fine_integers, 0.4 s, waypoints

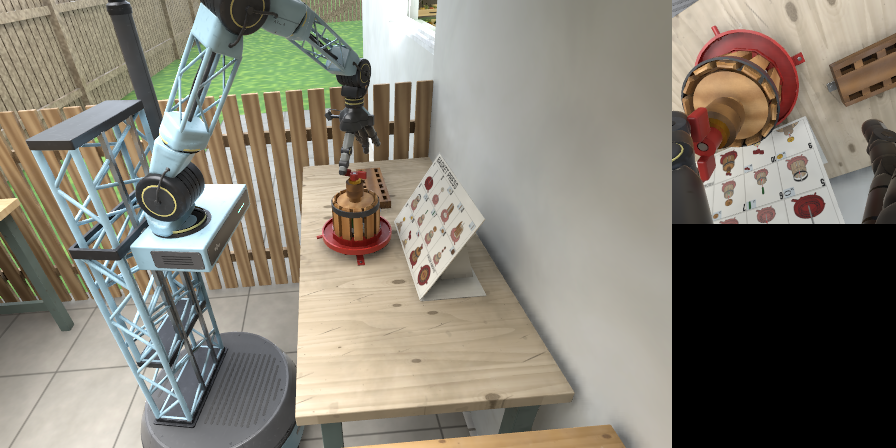R 518 368 271, -1 -1 -100, 32 95 -1, 152, tips 0 -103 171, 30 124 157, 0 90 178, -30 122 159. Base. Camera 641 -891 829, -14 83 -54, 99 12 -6
51824,36831,27079,-5123,-30947,121,15230,0,-10271,17086,3034,12448,15725,0,9031,17799,-3034,12227,15921,0,0,0

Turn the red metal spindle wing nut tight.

51654,36313,27306,-5323,-30930,-13,14497,0,-7707,18167,3034,12462,15731,0,9038,17794,-3034,12480,15669,1,-10,10
